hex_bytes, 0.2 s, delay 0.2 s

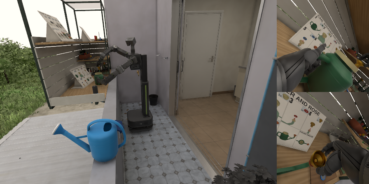R -644 360 2260, -1 100 1, -86 -1 50, 41, tips 8 13 104, 19 69 105, 4 65 105, -8 36 47, -18 35 43. L -594 495 1999, -10 -1 100, 100 1 10, 0, tips 57 -79 67, 19 -36 49, 4 -35 44, -10 -35 44, -24 -39 53. Base. Camera 594, -2 34 94, 100 5 0

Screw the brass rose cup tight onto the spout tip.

8008008008008008006837FF7DE8007F98228017FB818802800800800800800800800800800800800800FFF800800800800800800800800800800800800800800800800800800
